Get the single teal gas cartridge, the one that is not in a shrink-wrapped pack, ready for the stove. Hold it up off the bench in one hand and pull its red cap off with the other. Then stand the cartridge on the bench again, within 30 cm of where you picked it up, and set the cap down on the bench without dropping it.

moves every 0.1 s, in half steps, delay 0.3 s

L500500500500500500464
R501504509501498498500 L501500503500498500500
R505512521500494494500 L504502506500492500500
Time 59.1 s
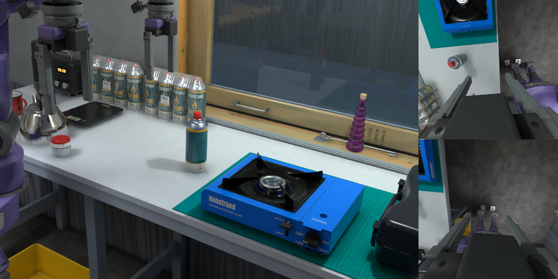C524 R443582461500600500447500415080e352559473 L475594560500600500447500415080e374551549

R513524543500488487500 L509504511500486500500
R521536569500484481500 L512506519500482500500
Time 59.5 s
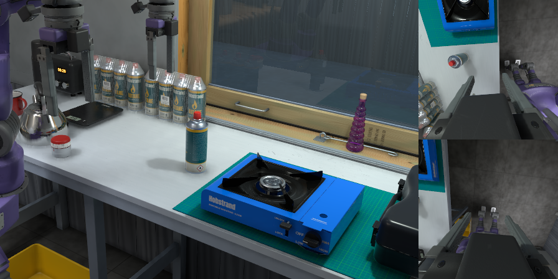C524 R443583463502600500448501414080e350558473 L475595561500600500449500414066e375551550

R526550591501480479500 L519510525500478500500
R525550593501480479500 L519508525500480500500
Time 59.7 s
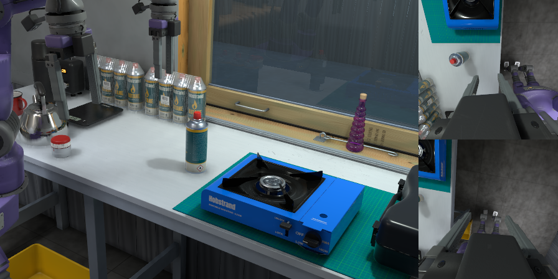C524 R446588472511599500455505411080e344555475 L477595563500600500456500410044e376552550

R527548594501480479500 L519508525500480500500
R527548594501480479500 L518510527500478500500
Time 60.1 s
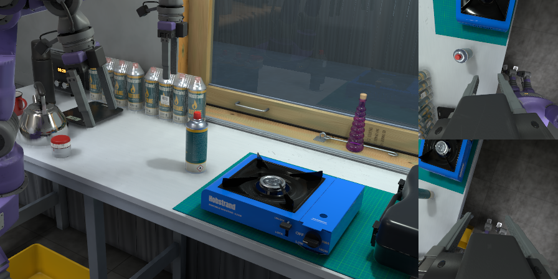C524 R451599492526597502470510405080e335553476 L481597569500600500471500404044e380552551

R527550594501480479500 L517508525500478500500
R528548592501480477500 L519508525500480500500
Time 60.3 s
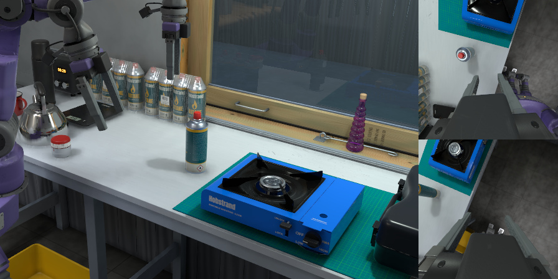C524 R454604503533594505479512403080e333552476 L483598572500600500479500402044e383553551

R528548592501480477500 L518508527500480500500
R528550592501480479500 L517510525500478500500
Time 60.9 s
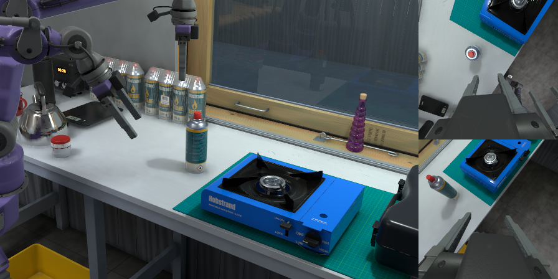C524 R462619530551585513502515401080e336553479 L488601579500600500501500400044e389554554

R530552591501480479500 L519510525500478500500
R530552591501480479500 L518508527500478500500
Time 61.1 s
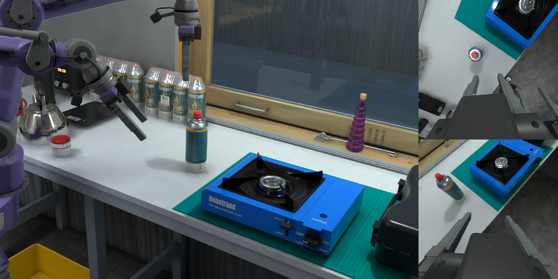C524 R466626543558579518512514402080e340554482 L490602583500600500511500401044e391555555

R533552590501480479500 L516508527500478500500
R533554588501480479500 L517508525500480500500
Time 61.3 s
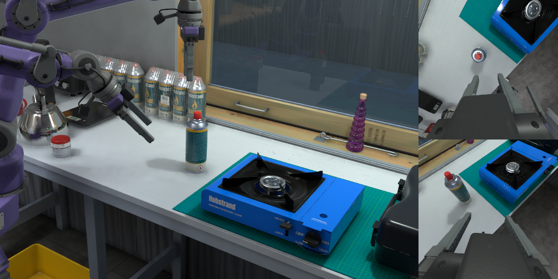C524 R470632553563575523520513403080e345555485 L492603586500600500519500402044e394556556

R535556584501480479500 L517510525500480500500
R535554582501480479500 L517510525500478500500
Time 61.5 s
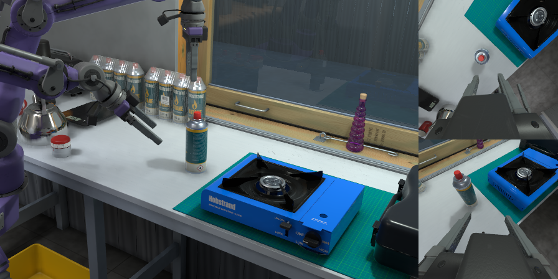C524 R473637563566569528528511405080e350558490 L494604589500600500528500404044e396557557

R535550569500482481500 L516508522500478500500
R532544553500482481500 L513506517500480500500
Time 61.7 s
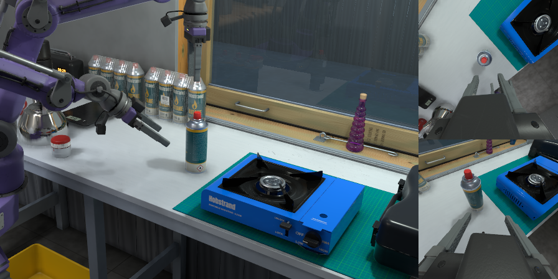C524 R477643572570564533536509407080e356561495 L496605591500600500535500406044e398558559

R524532536500484483500 L509504511502484501500
R516520520500488487500 L506502508502488501500
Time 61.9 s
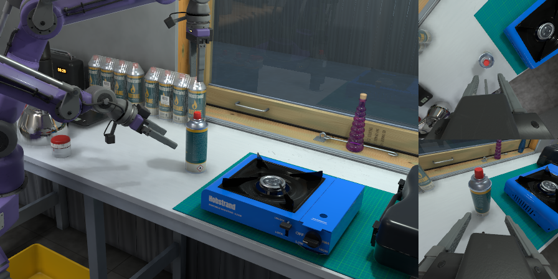C524 R481649581572558538543506410080e362566500 L498606594500600500543500410044e401559560

R509510510500494494500 L503500503500492500500
hold
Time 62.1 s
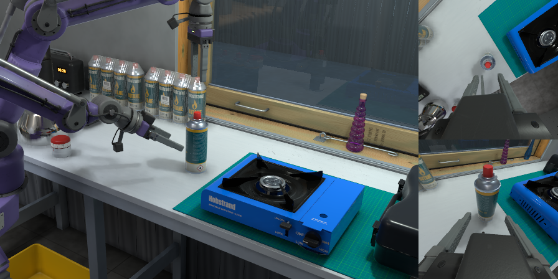C524 R483653585573555542548503412080e367571504 L499607595500600500548500412044e403560561

hold
R502500501
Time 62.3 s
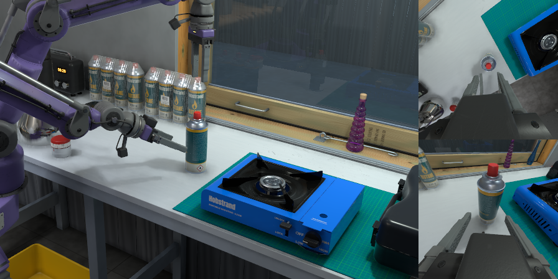C524 R485655588574550545552500415080e369574506 L499607596500600500552500415044e404561562

R516504510500498500500
R533508520
R553512531
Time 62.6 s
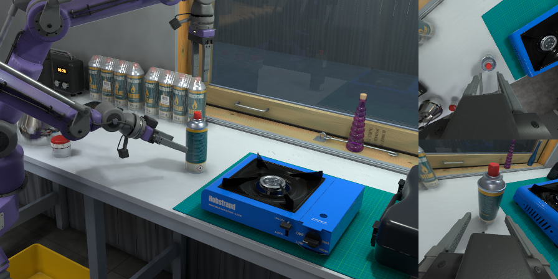C524 R486656588574550545553500415080e370574506 L499607596500600500553500415044e404561562

R564514537
R560514535 L499500502
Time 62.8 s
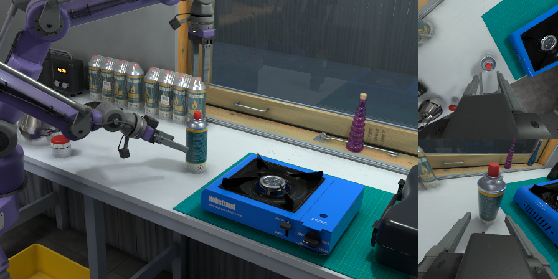C524 R487656589573550546553500415080e371575507 L499607596500600500553500415044e404561562

R549510530
R533506520
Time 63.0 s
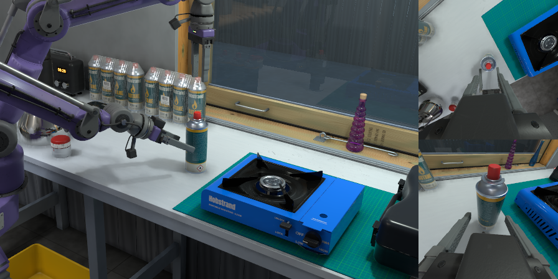C524 R491657591573550546553500415080e374579509 L499607596500600500553500415044e404561562

R519504511
R509502505
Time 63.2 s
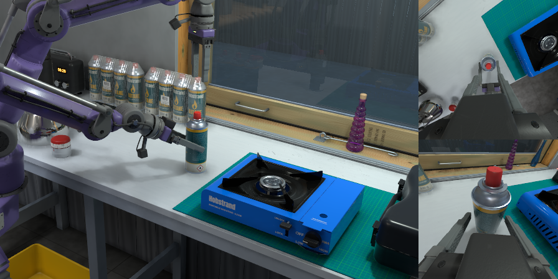C524 R499659596573550546553500415080e378585513 L499607596500600500553500415044e404561562

hold
hold
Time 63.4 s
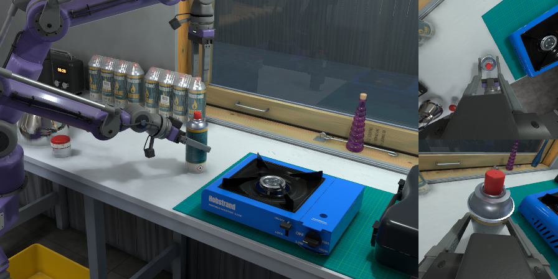C524 R503660598573550546553500415080e380589514 L499607597500600500553500415044e404561562

R500500500500500500460
R500500500500500500460
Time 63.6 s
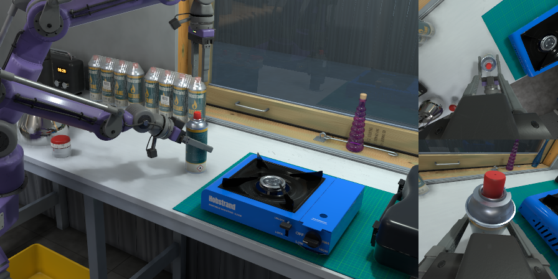C524 R504660599573550546553500415080e381591515 L499607597500600500553500415044e404561562

R500500500500500500460
R498500499500500500460
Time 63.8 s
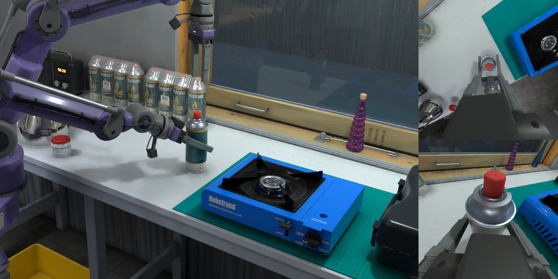C524 R504660599573550546553500415080e381591515 L499607597500600500553500415044e404561562

R500500500500500500490
R500500500500500500490
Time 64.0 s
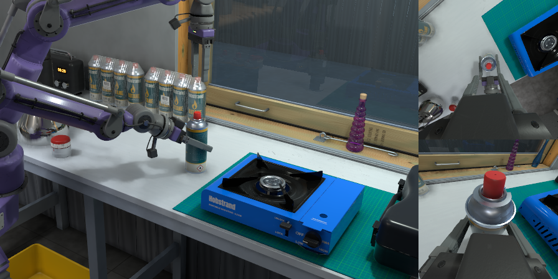C524 R504660599573550546553500415073e381591515 L499607597500600500553500415044e404561562

R500496500500500500490
R500484500
R500466500
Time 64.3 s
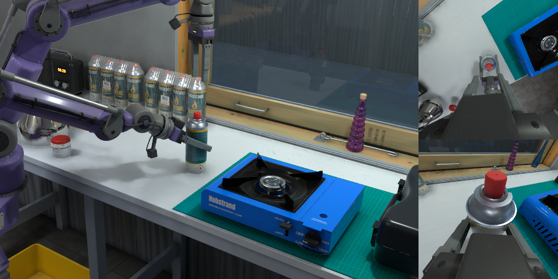C524 R504660599573550546553500415067e381591515 L499607597500600500553500415044e404561562

R498438499
R498420499
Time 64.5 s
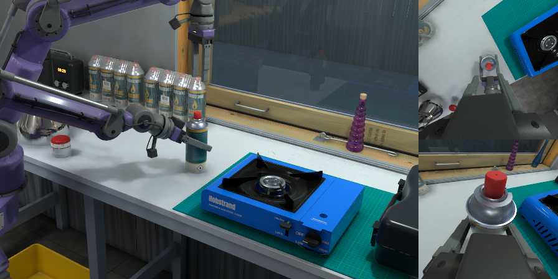C524 R504659599573550546553500415067e381591515 L499607597500600500553500415044e404561562

R498430499
R500452500
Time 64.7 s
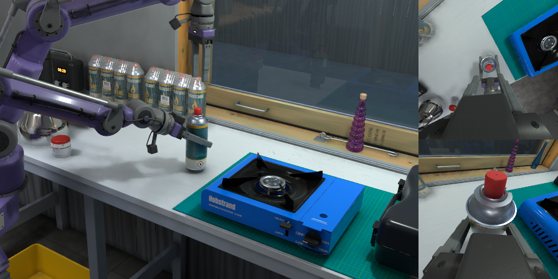C524 R504655599573550546553500415067e380589515 L499607597500600500553500415044e404561562

R502476501
R500492500
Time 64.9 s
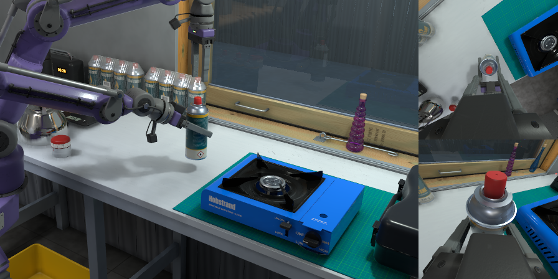C524 R504646599573551546553500415067e378586513 L499607597500600500553500415044e404561562

hold
hold
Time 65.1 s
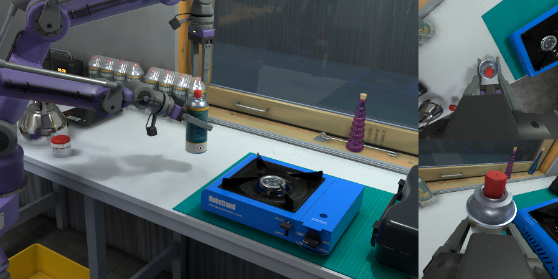C524 R504643599573550546553500415067e377584513 L499607597500600500553500415044e404561562

L499514497
L498530495
L498542495
